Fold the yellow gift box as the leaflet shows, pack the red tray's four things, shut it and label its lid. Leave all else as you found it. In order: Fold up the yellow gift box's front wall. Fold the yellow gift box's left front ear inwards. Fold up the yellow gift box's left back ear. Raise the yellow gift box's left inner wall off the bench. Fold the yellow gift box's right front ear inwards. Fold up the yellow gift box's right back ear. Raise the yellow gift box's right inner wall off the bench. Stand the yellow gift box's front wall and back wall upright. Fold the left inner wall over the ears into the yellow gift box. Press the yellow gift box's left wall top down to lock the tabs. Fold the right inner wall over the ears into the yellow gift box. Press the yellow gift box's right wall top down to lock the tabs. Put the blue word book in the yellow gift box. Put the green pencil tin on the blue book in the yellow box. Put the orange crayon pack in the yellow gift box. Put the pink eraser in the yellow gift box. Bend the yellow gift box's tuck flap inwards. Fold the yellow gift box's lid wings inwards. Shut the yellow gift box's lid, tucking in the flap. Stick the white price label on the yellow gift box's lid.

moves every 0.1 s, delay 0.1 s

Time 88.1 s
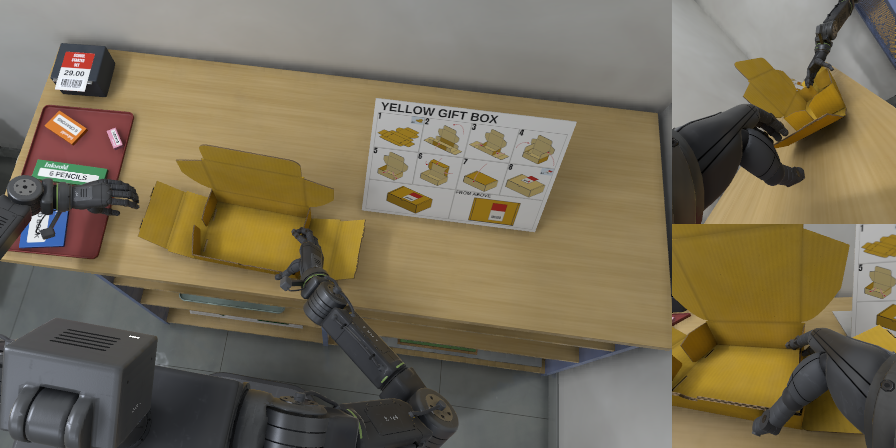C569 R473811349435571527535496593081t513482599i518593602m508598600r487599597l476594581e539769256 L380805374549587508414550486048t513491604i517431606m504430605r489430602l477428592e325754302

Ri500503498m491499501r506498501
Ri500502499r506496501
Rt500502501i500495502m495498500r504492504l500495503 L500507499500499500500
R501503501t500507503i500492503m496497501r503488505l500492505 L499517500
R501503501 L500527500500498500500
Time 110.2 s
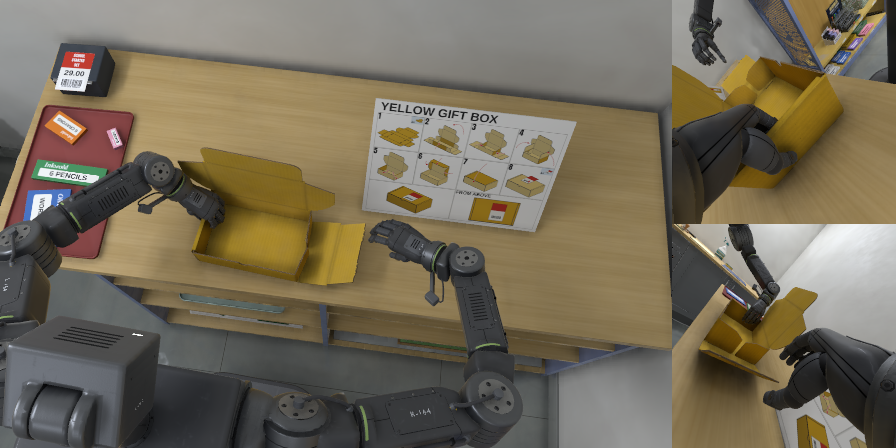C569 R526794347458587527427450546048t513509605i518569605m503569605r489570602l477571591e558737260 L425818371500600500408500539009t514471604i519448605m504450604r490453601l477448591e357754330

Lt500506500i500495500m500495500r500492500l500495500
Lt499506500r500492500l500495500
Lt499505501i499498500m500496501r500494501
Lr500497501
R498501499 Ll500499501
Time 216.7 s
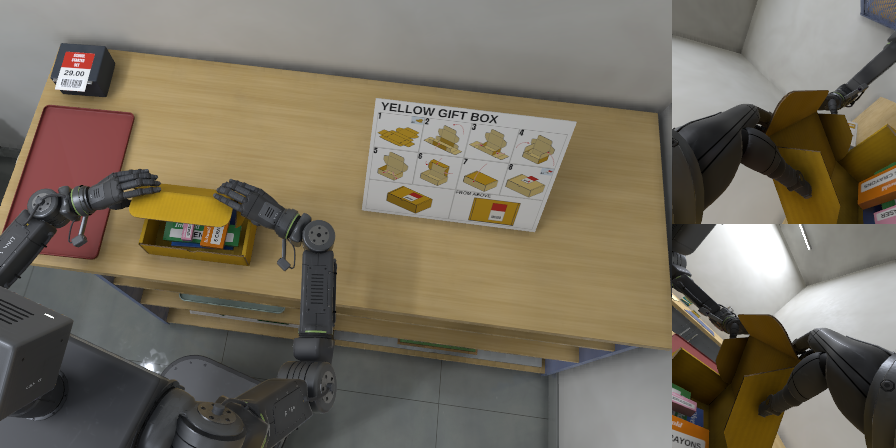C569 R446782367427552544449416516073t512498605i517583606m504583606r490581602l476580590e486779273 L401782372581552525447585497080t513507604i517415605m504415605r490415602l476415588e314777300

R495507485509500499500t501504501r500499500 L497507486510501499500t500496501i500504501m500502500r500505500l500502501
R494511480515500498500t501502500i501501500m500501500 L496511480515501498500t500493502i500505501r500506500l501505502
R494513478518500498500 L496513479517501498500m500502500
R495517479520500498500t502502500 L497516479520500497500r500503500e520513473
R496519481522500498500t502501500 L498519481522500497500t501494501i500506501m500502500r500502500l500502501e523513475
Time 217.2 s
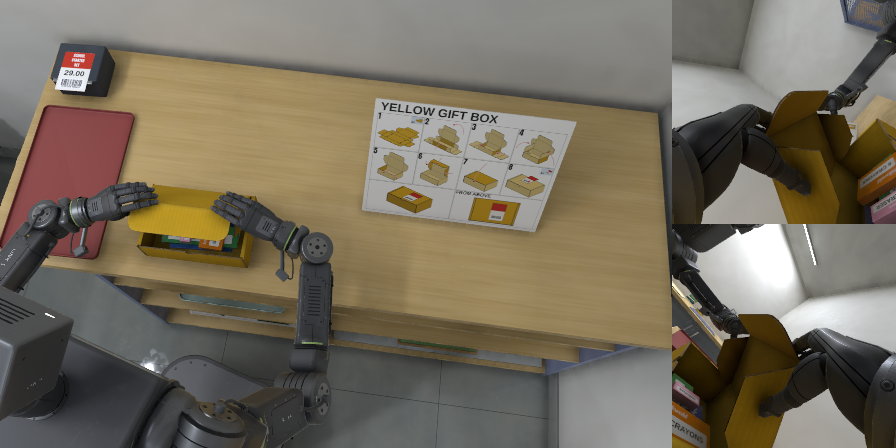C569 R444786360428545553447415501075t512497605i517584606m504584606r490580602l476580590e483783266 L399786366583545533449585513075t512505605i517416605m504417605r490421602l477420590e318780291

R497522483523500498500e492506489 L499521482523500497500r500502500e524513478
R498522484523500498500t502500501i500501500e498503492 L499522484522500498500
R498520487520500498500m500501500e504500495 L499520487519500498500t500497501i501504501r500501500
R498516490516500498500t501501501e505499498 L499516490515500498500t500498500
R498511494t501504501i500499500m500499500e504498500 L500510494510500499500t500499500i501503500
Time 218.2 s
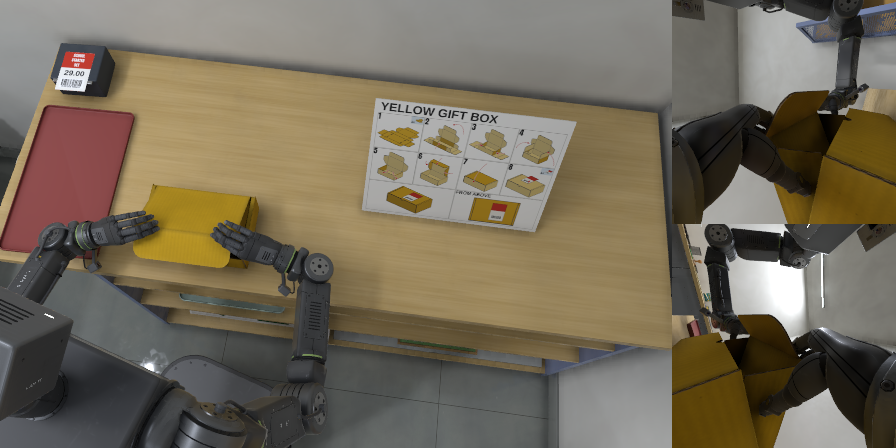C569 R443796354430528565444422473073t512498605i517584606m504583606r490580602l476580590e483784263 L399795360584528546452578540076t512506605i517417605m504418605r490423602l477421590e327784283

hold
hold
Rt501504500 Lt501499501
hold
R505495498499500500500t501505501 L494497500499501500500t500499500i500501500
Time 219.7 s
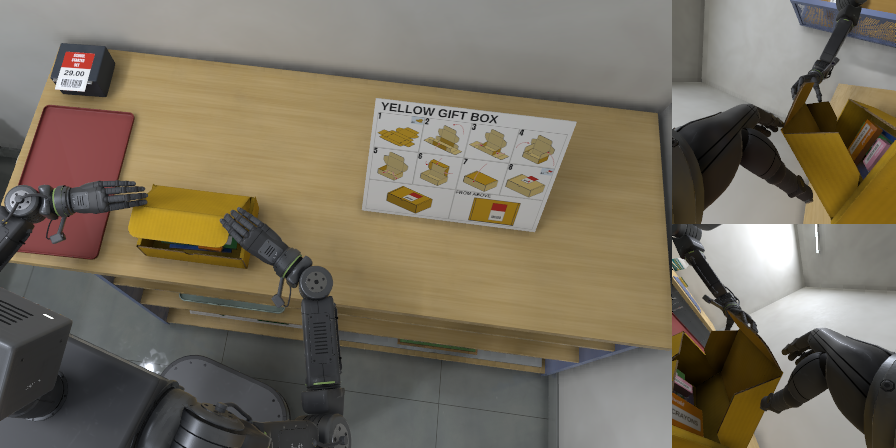C569 R451780352446551567447418520059t513505605i518578606m504575606r490575602l477576592e495779247 L392783372568565534427563524081t513511603i518410604m504410605r490410602l477412585e305768304

R503474498481515503500t500502499i500492499r500495500l500496500 L521497522489499522500e494467560
R502478498485512503500t500501500i500496500m500498500 L519501517491499518500i500501500
R501486498491508502500t500501500i500499500 L512502511
Rt501519498i500492500m500494499
Rt500501500i500499500m500499500
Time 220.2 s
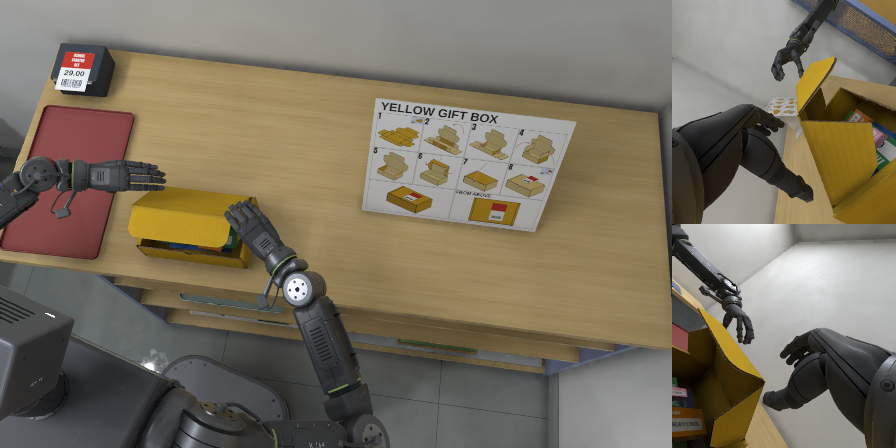C569 R452773352454562564454422543045t513512604i518571605m504569605r490570602l477572592e509768246 L398783378551582527414548517081t513511603i518414605m504410605r490410602l477412585e303759320

Rt500497500i500499500 L500499498
R500499499
hold
hold
R497498500496503500500 L504502501499500503500
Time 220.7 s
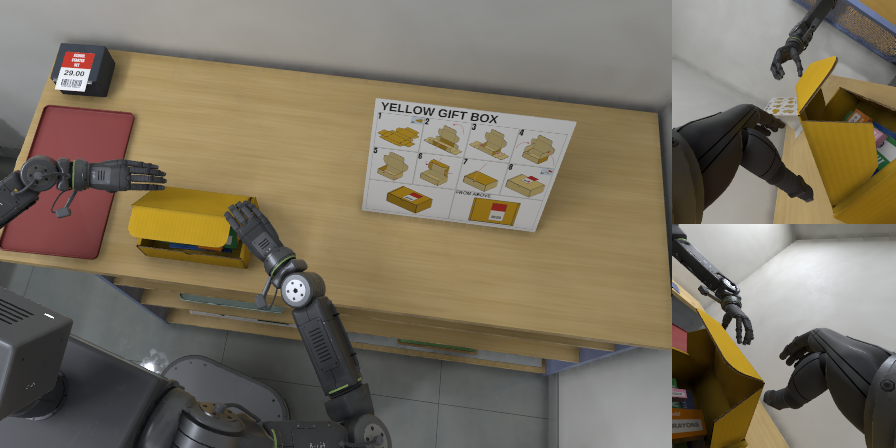C569 R452773352454562564454422543047t513510604i518570605m504569606r490570602l477572592e509768246 L398783378551582527414548517081t513510603i518414605m504410605r490410602l477412585e304759320

R494496500493505501500e523473513 L509504504497500505500
R490492499491506501500e519478512 L512506506496500507500
R489489499490507502500e494507504 L516507508495500509500
R487487500487510503500e469534500 L519509509495500511500
R489488501485512503500 L522510511494500513500
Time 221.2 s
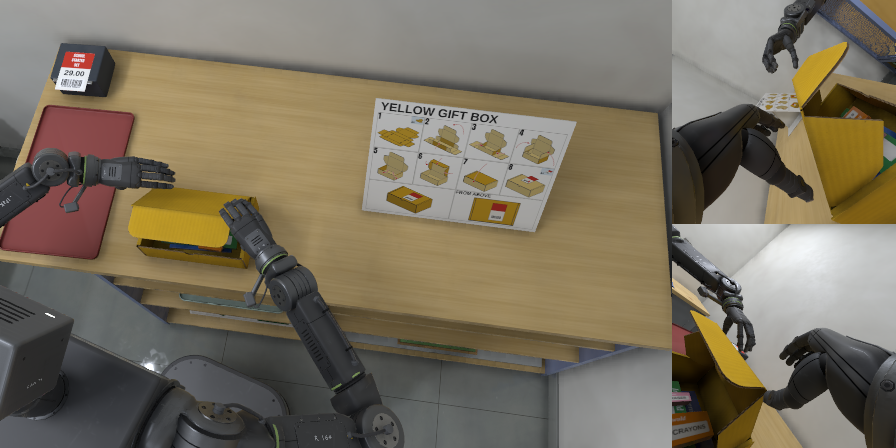C569 R448770352457569559459427555048t513509604i518570605m504569606r490570602l477572592e511766249 L403786381543588522410540515081t513510603i518414605m504410605r490410602l477412585e308759327

R495491501489511502500 L525511512493500514500
R493496501492508501500 L528513514492500516500
R481501503490509502500 L533516516491500518500
R466503504486511502500 L538518518490499520500
R456504506482514503500 L540520520489499522500
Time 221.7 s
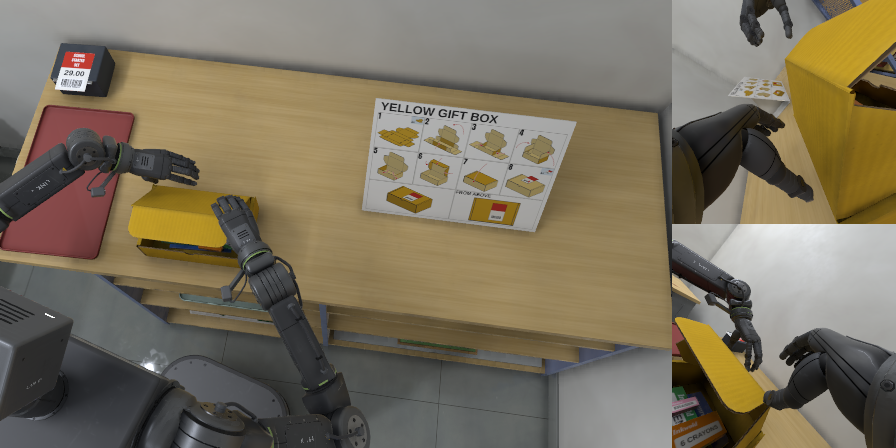C569 R443769353462576553469435570048t513509604i518570605m504569606r490570602l477572592e501776251 L412792386524596512403523512081t513510603i518414605m504410605r490410602l477412585e320761338

R451504506481515503500 L537522518490499520500
R450504506480515503500e436519536 L528529512492500516500
R454503505482514502500e452508537 L518534505495500510500
R461502503485512501500e470500535 L509536500
R471501502489509501500e484496528 L503530497500500502500
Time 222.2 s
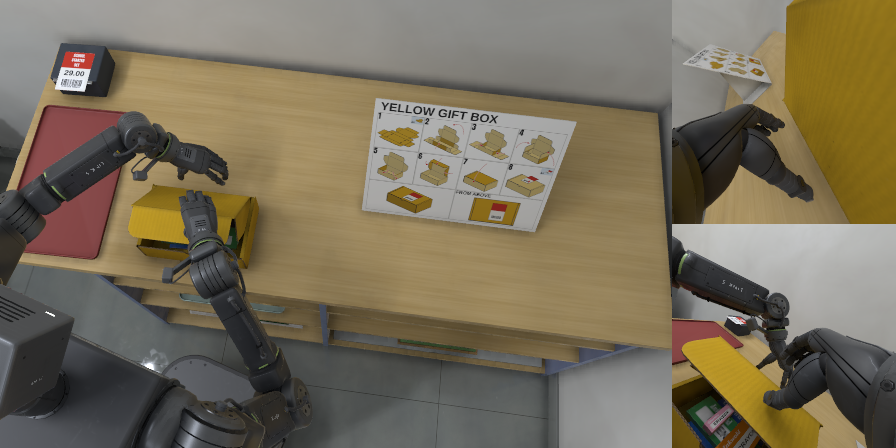C569 R423772356469587537489458590048t513509604i518570605m504569606r490570602l477572592e473786266 L424805391501600499400501510081t513510603i518414605m504410605r490410602l477412585e345761348

Re493496518 L501519497
hold
hold
R500500498
hold
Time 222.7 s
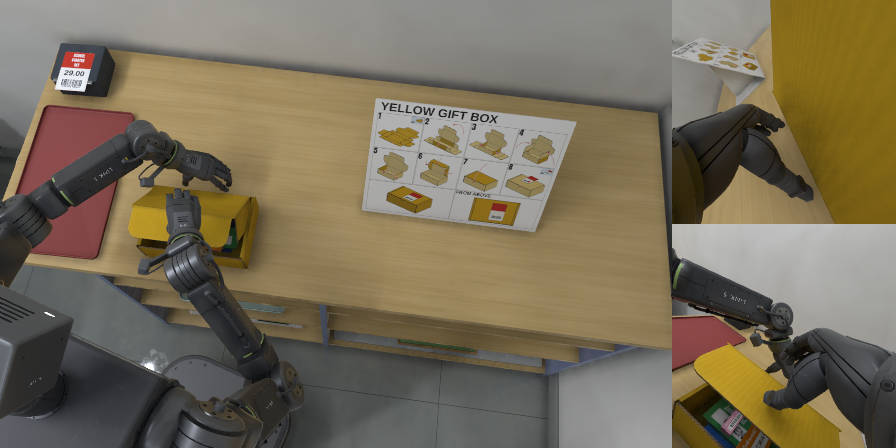C569 R419772356470589534493463592048t513509604i518570605m504569606r490570602l477572592e471786271 L424810391500600500401500510081t513510603i518414605m504410605r490410602l477412585e346763347

hold
hold
hold
R500500500 L500499500
hold
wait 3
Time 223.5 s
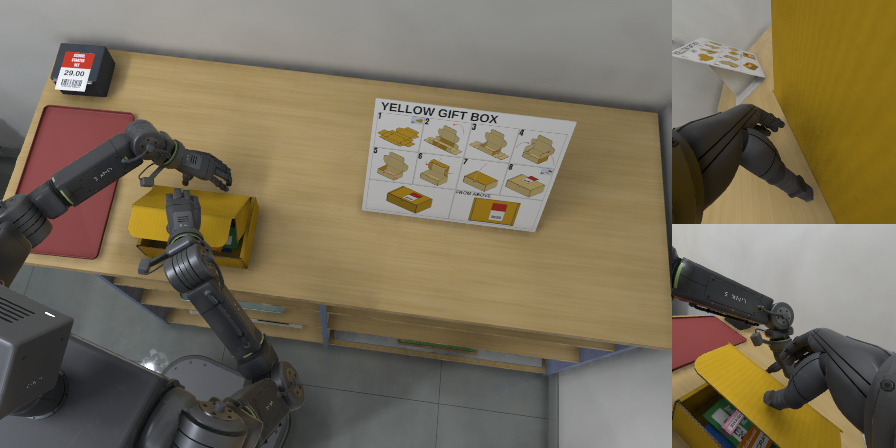C569 R419772356470589534493463592048t513509604i518570605m504569606r490570602l477572592e471786271 L424810391500600500400500510081t513510603i518413605m504410605r490410602l477412585e346763347

hold
R500502499495500500500e506495511 L499500496
R500504500489500499500e512489521 L499500493
R499507501483500499500e527476537 L499501491
R498508502479499498500e549455552 L499501491
R500510503477500498500e558440558 L500501493
R503510503478501498500e551438552
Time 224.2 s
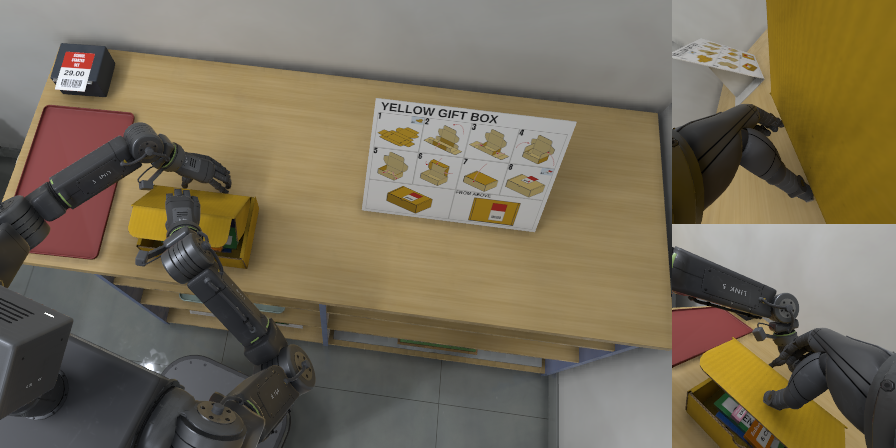C569 R417775357471594517492480598048t513509604i518570605m504569606r490570602l477572592e483775285 L424810389500600500400500510081t513510603i518413605m504410605r490410602l477412585e344763346

R505510501485501498500e532457531
R503510498494501499500e517480511 Li500498499
R501513495506500500500 Li500497499
R500517493515500502500
R501519492521500502500 L500499498i501497499
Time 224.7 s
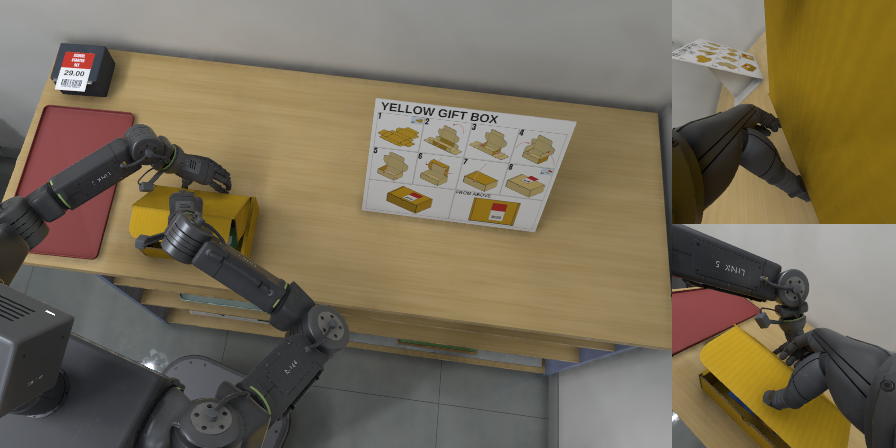C569 R418779357473596504493494600048t513509604i518570605m504569606r490570602l477572592e492765292 L424811389500600500400500510081t513510603i517413605m504410605r490410602l477412585e344764346

R500520491522500502500t499500500 Li501497499
R500519494520500502500 Li502498499
R500519497515499501500
R501519502t498501500
R501520506
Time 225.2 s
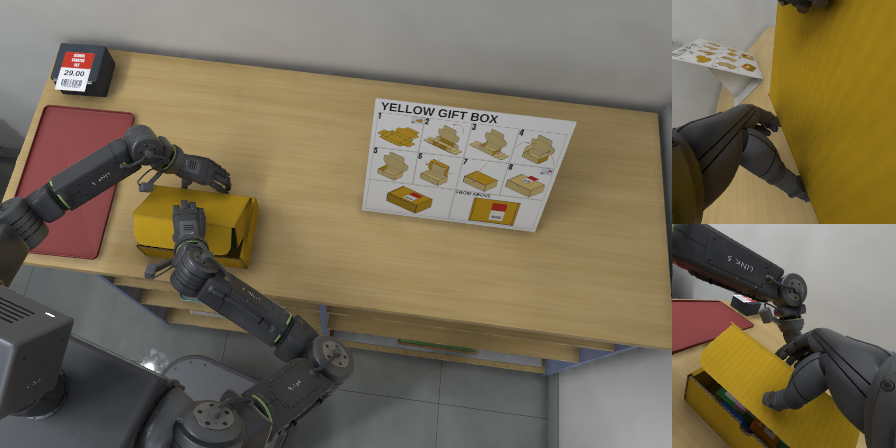C569 R418787355470591529493468595049t513508604i518570605m504569606r490570602l477572592e494772279 L424811388500600500400500510081t513510603i517411604m504410605r490410602l477412585e344764346

R501521508501500500500t498502500
R501521507
R501520503t498504500
R500520499502500500500
R500519495505500501500t498506500
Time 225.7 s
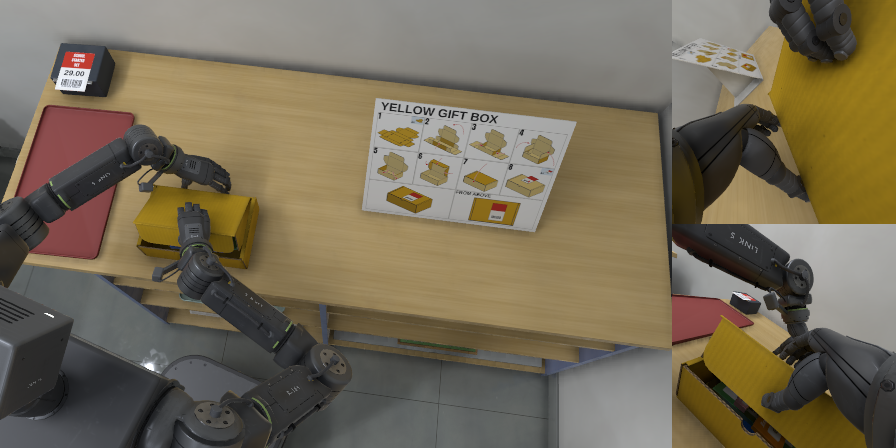C569 R419795358470590531493465594052t513506604i518570605m504570606r490570602l477572592e492775275 L424811388500600500400500510081t513510603i517411604m504410605r490410602l477412585e344764346

R500518492508500501500m499499499
R500513493t498508500
Rt498509500m499496500 Lt500500499i502500499
Rt498510500r499499501 Li502501500
Rt498510500i499498500m500494500r499498501 Li502501501
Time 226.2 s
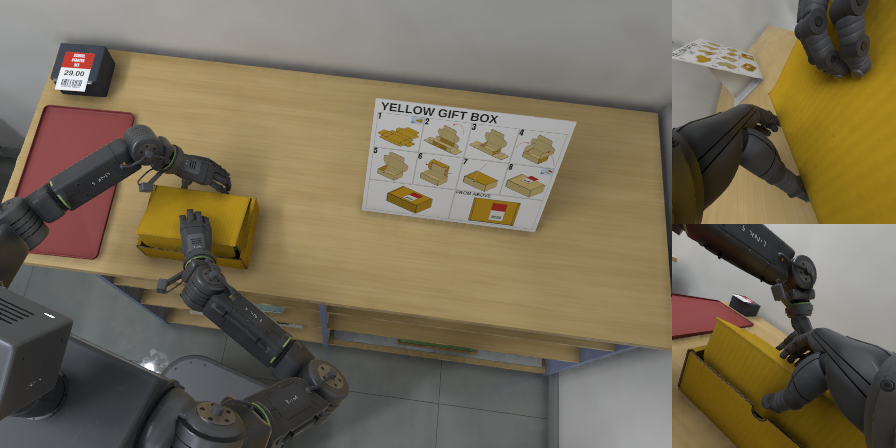C569 R418800356469587538493458591055t513505605i518571605m503574605r490572602l477572592e491778270 L424811388500600500400500510081t513510603i517411604m504410605r490410602l477412585e344764346

Rt498511500m500493500 Lt500501500i502502501
Rt498511499m500492500r500497500 Lt500501501i501504501
Rt498512499i500497500 Li501505501
Rt498512499m500491499r500496500 Li501504501
Rt498512499m500490499 Li501505502
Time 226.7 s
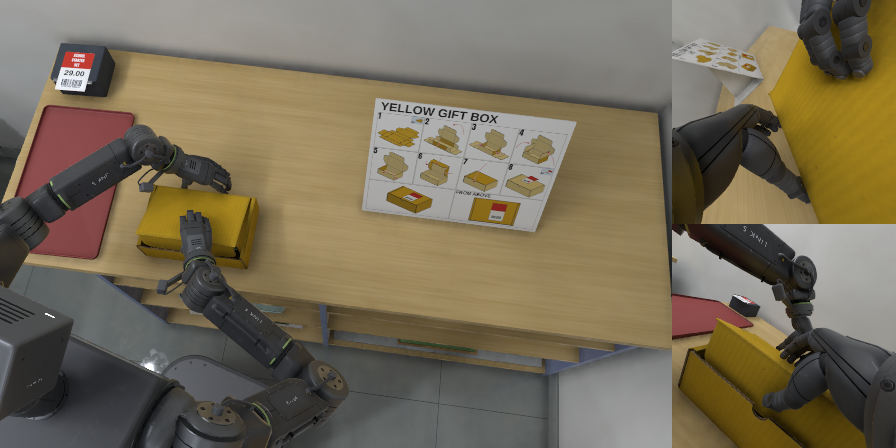C569 R418800356469587538493458590053t512507605i517570605m503573606r489572602l477572592e491778269 L424811388500600500400500510081t512511603i518415605m504410605r490410602l477412585e344764346

Rt499512499 Li501506502
Ri500497500m500489499r500496500
Rt499512499
Rm500488499
Rm500488498 Li501502500
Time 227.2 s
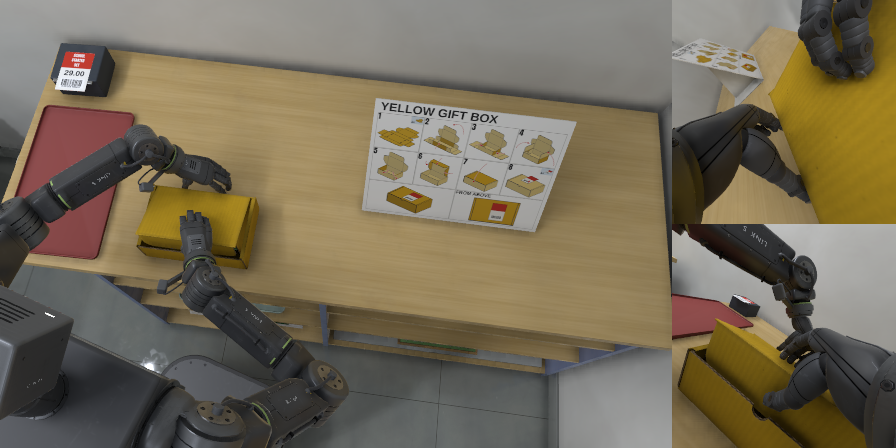C569 R418800356469587538493458590051t512508605i517569605m503572606r490571602l477572592e491778269 L424810388500600500400500510081t512511603i518419606m504410605r490410602l477412585e344764346

Rt499509499i500501500m500491499r499500500l500503500
R501501499494501499500t499503500i500509500m500498499r499507500l501505499e503494511 Li501501500
R501499499488501499500t499496501i500514500m499505500r500510500l500511496
R501499498486501499500t499493501i500514499m499506500r500512499
R501499497488500499500t499494501i500507500m499506501r501509500
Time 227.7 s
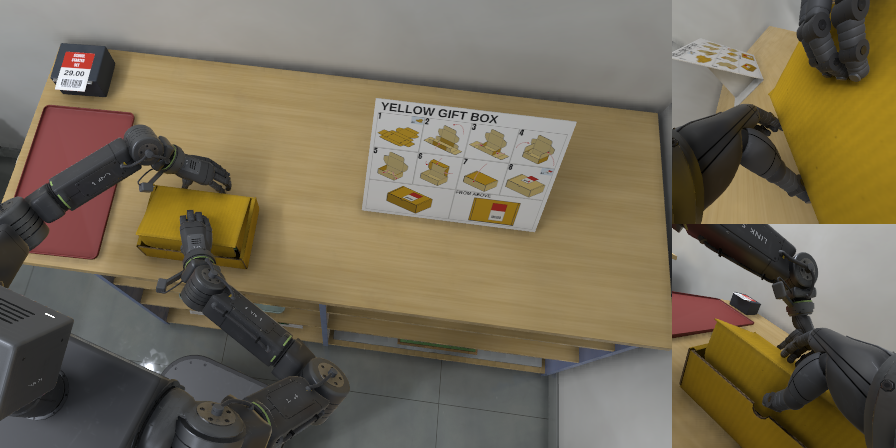C569 R418800356470589535493462592059t512505605i518577606m504574605r489576602l477577590e492777271 L424810388500600500400500510081t512511603i517419606m504410605r490410602l477412585e344764346

R500499495491500499500t500494500i500502500m500505500r500505500
R499499494492500499500t501495499i500499500m500504500r500501500l500501500
R499500494493500499500t501496499m500503500
R499501495493500500500 Li501502500
R500505494494500500500
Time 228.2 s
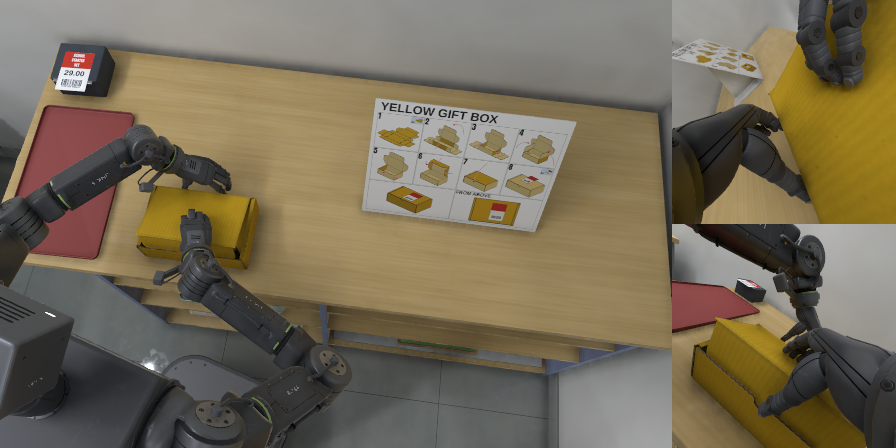C569 R419800354471593522493475597075t512497605i518583605m503585605r489584602l476584588e493775276 L424811388500600500400500510081t512511603i518419606m504410605r490410602l477412585e344764346

R500510493495500500500m500498500 Li500502501
R500513493496500500500m500497500 Li500501501
R499515493497500500500m500495501
R499514495r500497501 Li500501500
R500513496498500500500m500494501 Li500500499
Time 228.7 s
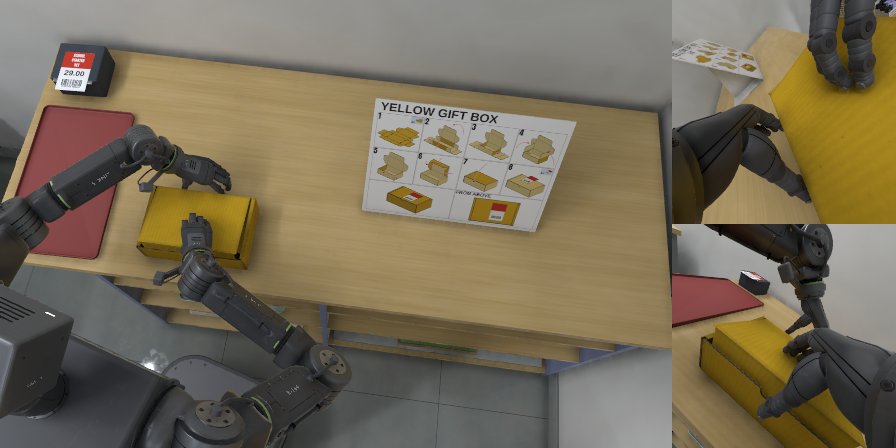C569 R419803352471594516493481598078t512495605i518584605m503588605r489586602l477584588e493775276 L424811388500600500400500510081t512511603i518421607m504410605r490410602l477412585e344764346

R500510497m500493501 Li500498499
R500506498r500497501
Rm500494500
Rm500494500r500496501
Rm500494500
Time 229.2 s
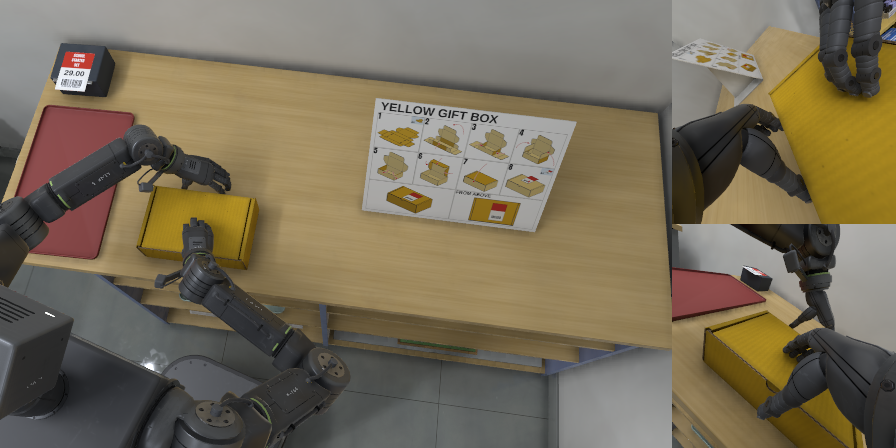C569 R419807351471595515493482598076t512495605i518584605m504583605r489585602l477584588e492776275 L424811388500600500400500510081t512511603i518419606m504410605r490410602l477412585e344764346

hold
R501495499t500505500i500494500m500493500r500494500 L500493501t500495502i500505501m500505500r500505500l500504502
R503481499499499500500t500510500i500489500m500489500r500490500l500495502 L501479504t500489501i500509500m500511500r500511500l500508504
R514470502500495499500t500511500i500488500m500487500r500488500l500494503 L499464507500499499500t500489501i500509499m500512500r500511500l500508504
R532465505500488497500t500510500i500488500m500489501r500489500l500494503e537466511 L496453509501497496500t500488500i500506499m500512500r500511500
R550467508500482495500t500509499i500495500m500495500r500494500l500492502e551452508 L490453511503493492500t500489500i500508499m500512500r500511500l500507503
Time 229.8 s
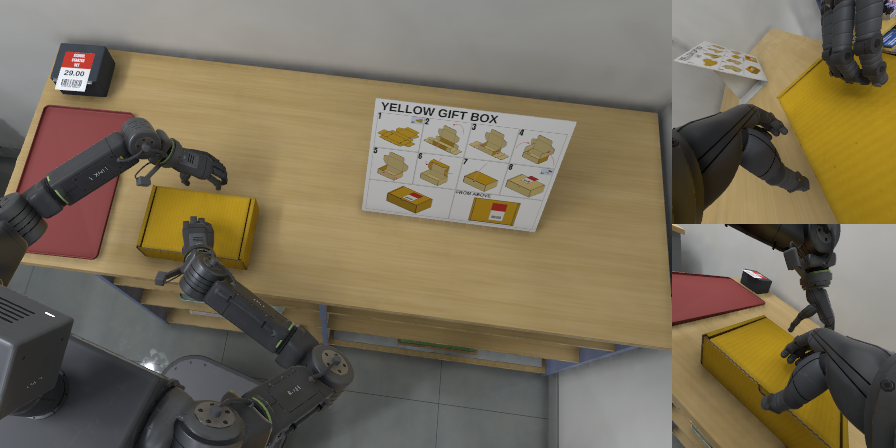C569 R421801352472595514490483598054t513505605i518572605m504571605r489574602l476579590e494774276 L424804390501600500400501509062t513500605i517429606m504422605r490421602l477419589e344762348

R562469510500478494500t500503500i500495500m500496500r500495500l500490501e557442504 L484463513505489488500t500488500i500511500m500512500r500511500l500511502
R567471510500477494500t500504500r500496500l500494500 L479475516506486485500t500488500i500507500m500512500r500511500l500515501
R568472511500476494500t500505500i500496500m500498500l500496500 L476483517506485483500t500489500i500505500m500505500r500510500l500512500
R569473511500476494500t500501500i500499500 L475486518506485481500t500497500m500505500r500505500l500503500
R570474512500476494500t500504500i500498500m500499500 L475487518507484481500t500497500i500502500m500504500r500504500l500503500
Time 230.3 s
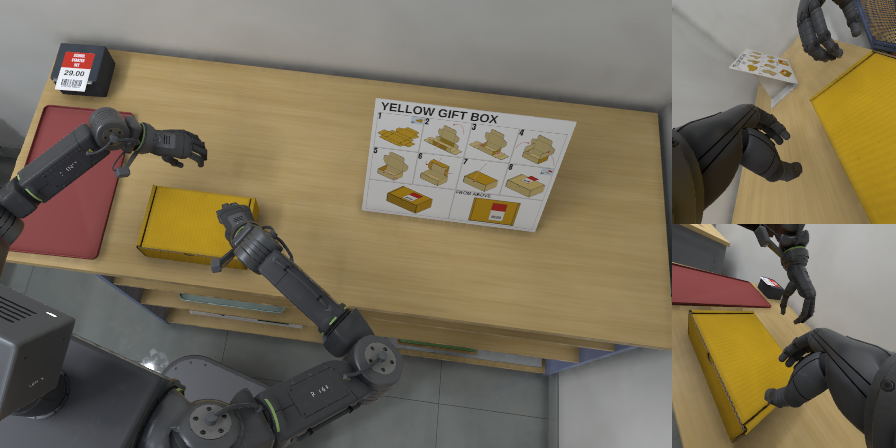C569 R445790355477597505460485590039t513513605i517565605m504565605r490566602l477569592e514753277 L418791397518598508402519494033t513483605i517439605m504437605r490437603l477436592e333760346

R570476512500476494500t500499500i500501500m499500500 L475487519507484481500t500498500i500502500m500502500
R569478512500476494500 L475488519507484482500t501487497i500508499m500504499
R568481512500476494500m500501500 L475488519507484482500t500498500i500501500m500501500
R568483511500475493500 L475488519507484482500t500501500i500498500
R567486510500475493500 L476488518507484481500
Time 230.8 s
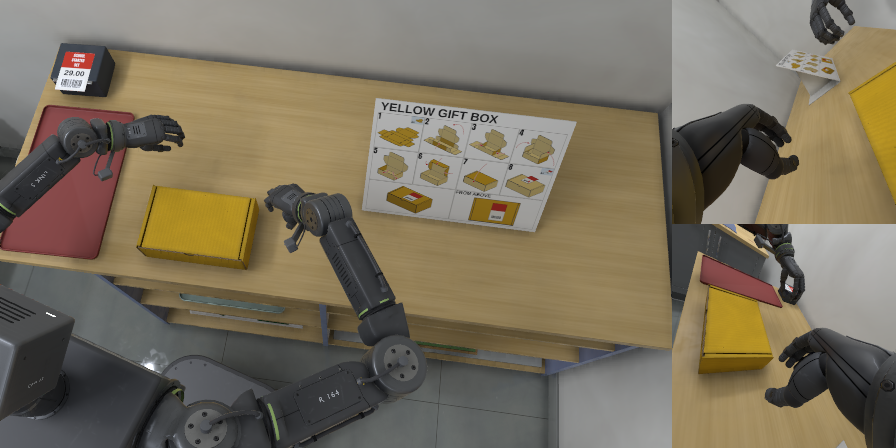C569 R477781361486599498429491570040t512513605i517565605m503566605r490566602l477568592e522737276 L407785406541588525415547475024t513478604i517442605m504441605r490440602l477438592e321763335

R566487510501475493500 L476488518507484481500
R560489509500477494500e491483526 L477488518507484481500
R550491507500481495500e491481526 L477488518507484482500
R536493505500486496500e492482522 L477488518506483482500
R521496502e495488514 L476489519506483482500
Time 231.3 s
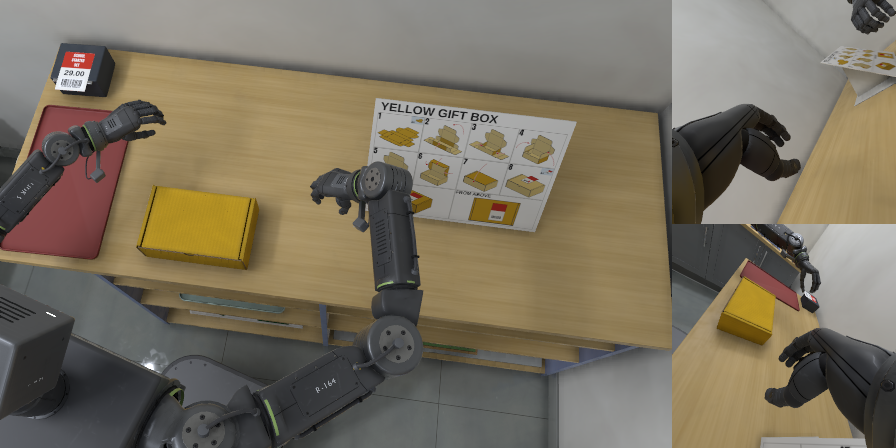C569 R500777364494600496412496547041t512513604i517565605m504566605r490566602l477568592e520733283 L399780414554573541435568464027t513480604i517440605m504441605r490440602l477438592e318767328

L476490519505482482500
L475491520505482483500
L474493521504481484500
L473494523502480484500
L472496524501479485500
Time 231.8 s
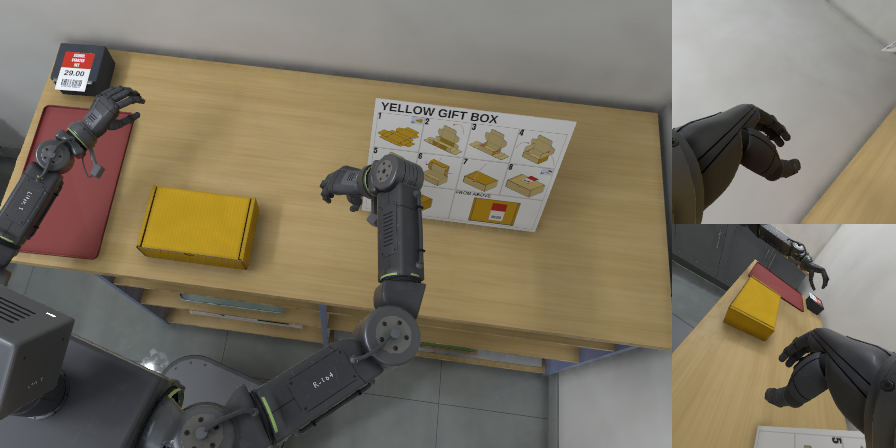C569 R503776365496600496410498543041t512513604i517565605m504566605r490566602l477568592e519729286 L388775424557555561467583456027t513480604i517440605m504441605r490440602l477438592e326777320

L473496524500479486500
L475497523500481487500
L479497519499484489500
L485498514499488492500
hold
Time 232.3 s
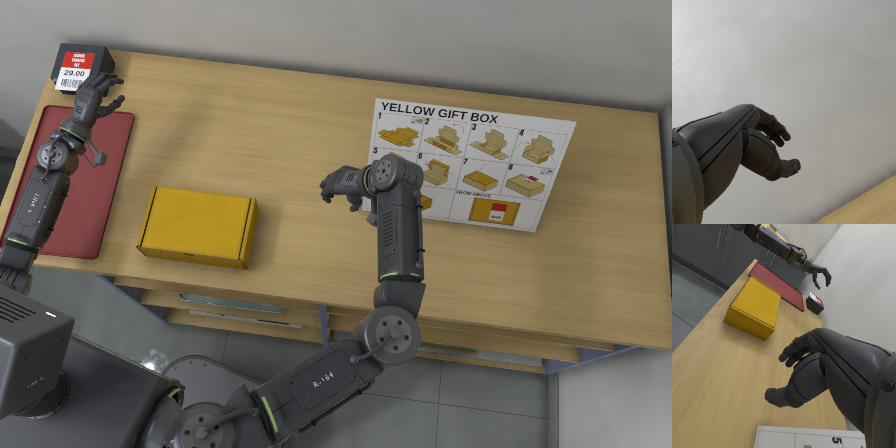C569 R503776365496600496410498543041t512513604i517565605m504566605r490566602l477568592e519729286 L379774433549547573492586450027t513480604i517440605m504441605r490440602l477438592e333781319

L496499502
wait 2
L500499499
hold
B498507500
B495519499
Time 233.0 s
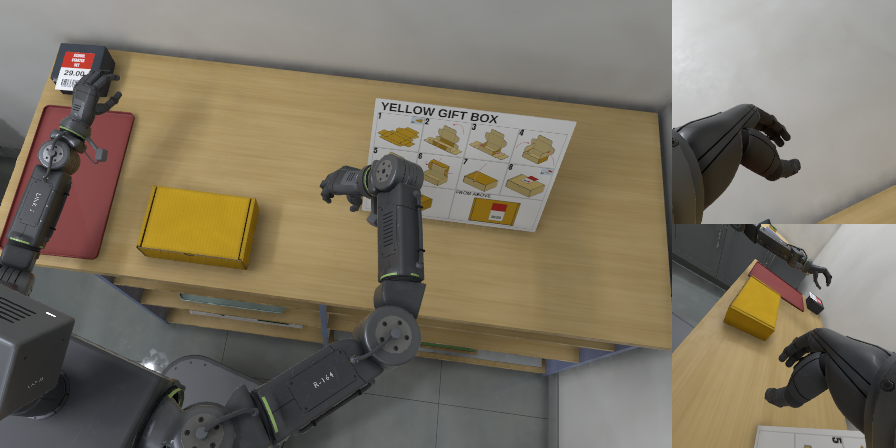C569 R503776365496600496410498543041t512513604i517565605m504566605r490566602l477568592e519729286 L377774435547546575497586449027t513480604i517440605m504441605r490440602l477438592e335781319

B492533499
B489545498
B486554498
B485559498
B485559499
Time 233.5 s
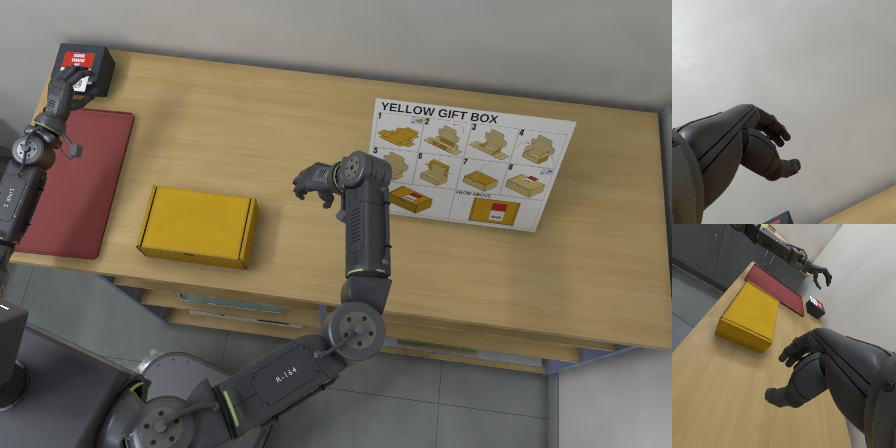C569 R486776367496600496410498543041t512513604i517565605m504566605r490566602l477568592e501729288 L360774438548546575496586449027t513480604i517440605m504441605r490440602l477438592e317781323

B486555498
B488547498
B491535499
B495521500
hold
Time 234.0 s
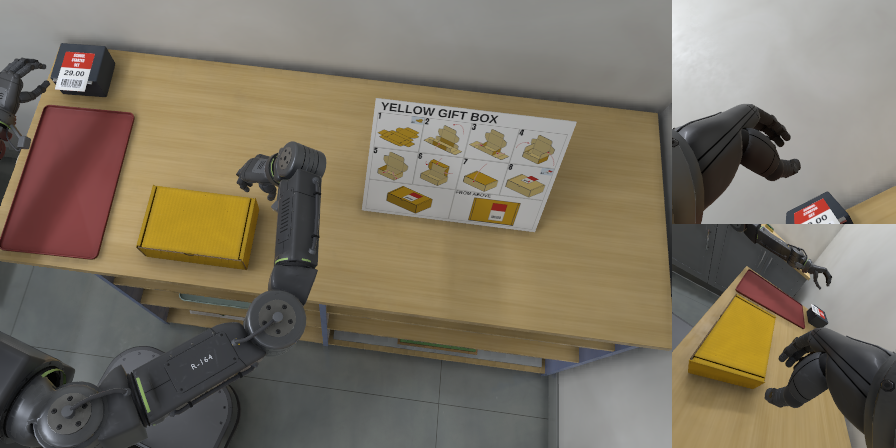C569 R457776372496600496410499544041t512513604i517565605m504566605r490566602l477568592e473730292 L332775443548546575496586449027t513480604i517440605m504441605r490440602l477438592e289781328

hold
hold
hold
hold
hold
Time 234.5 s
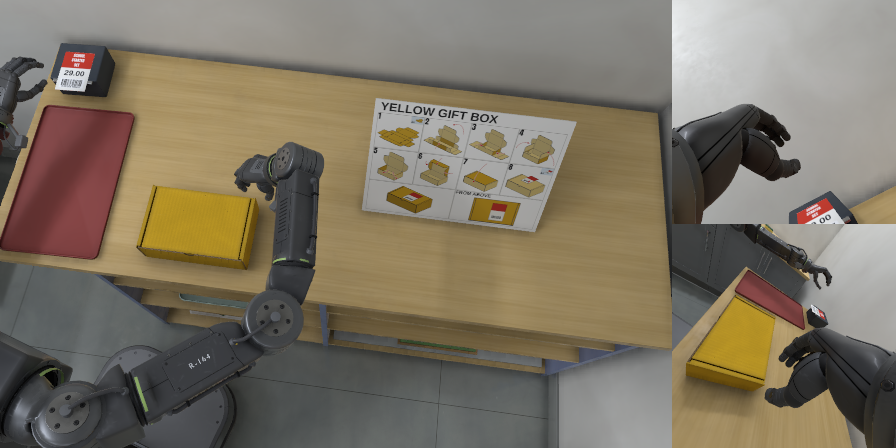C569 R459776372496600496410498544041t512513604i517565605m504566605r490566602l477568592e473729292 L334774443548546575496586450027t513480604i517440605m504441605r490440602l477438592e289781328

hold
hold
hold
R500501499 L500500499
R499506499e499508502 L499506499e501507501
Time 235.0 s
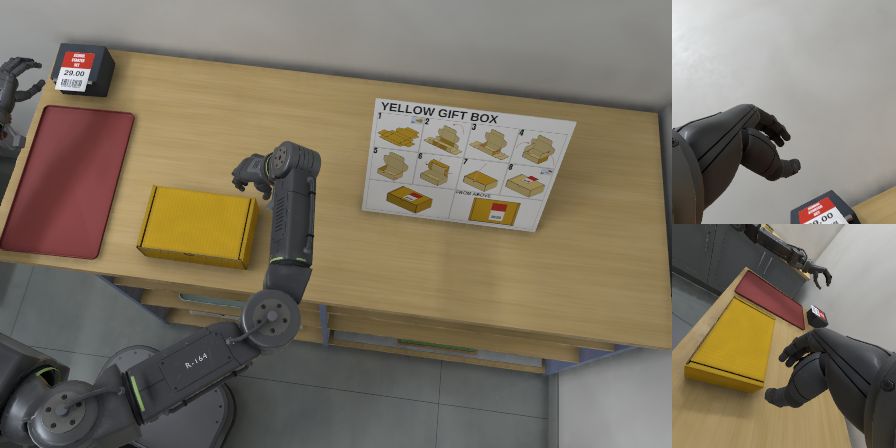C569 R458776372496600496410498544041t512513604i517565605m504566605r490566602l477568592e473730292 L333774443548546575496586449027t513480604i517440605m504441605r490440602l477438592e289781328

R499515499e499517502 L499515499e501516501
R499525498e499525502 L500525499e504525501
R500530499e498529502 L500530499e508530500
R500531499e498529502 L500530499e508531500
R500526499e499528502 L500525499e499527502
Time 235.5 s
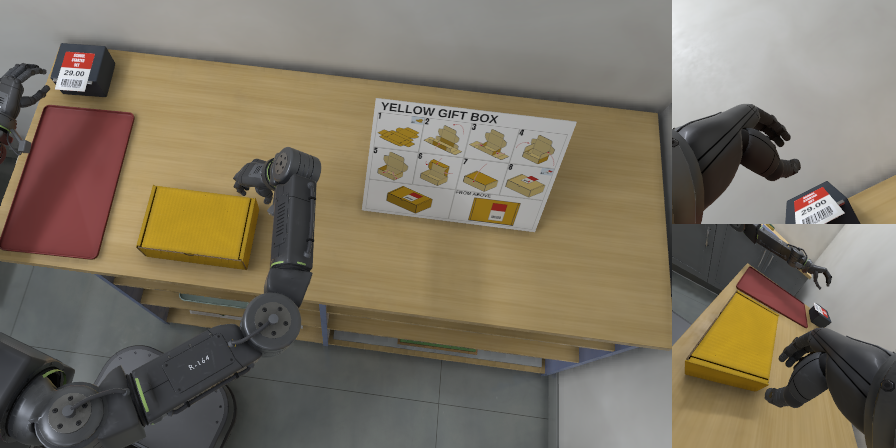C569 R458783372496600496410498544041t512513604i517565605m504566605r490566602l477568592e473736292 L333781443548546575496586449027t513480604i517440605m504441605r490440602l477438592e290788328

R499516498e500520501 L500516499e494518503
hold
hold
L499500498
R500500499
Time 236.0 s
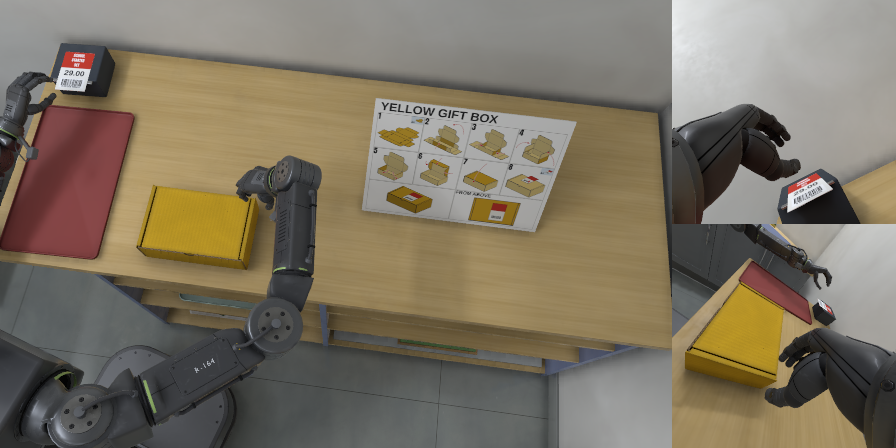C569 R458789372496600496410498544041t512513604i517565605m504566605r490566602l477568592e473743292 L333788443548546575496586450027t513480604i517440605m504441605r490440602l477438592e289795328

hold
hold
L500513502
L500527506
L502540509
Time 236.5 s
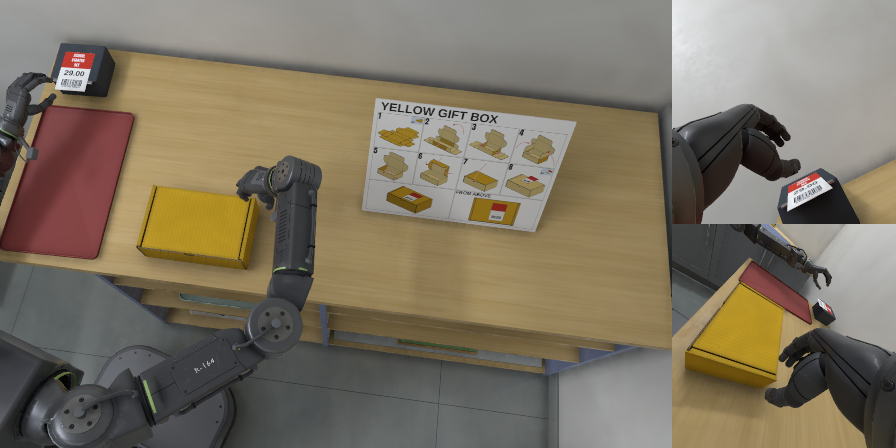C569 R458790372496600496410498544041t512513604i517565605m504566605r490566602l477568592e473743292 L332790443548546575496586449027t513480604i517440605m504441605r490440602l477438592e295797327

L504545511501500500500
L504539515
L503529520
L502517522
L502509522
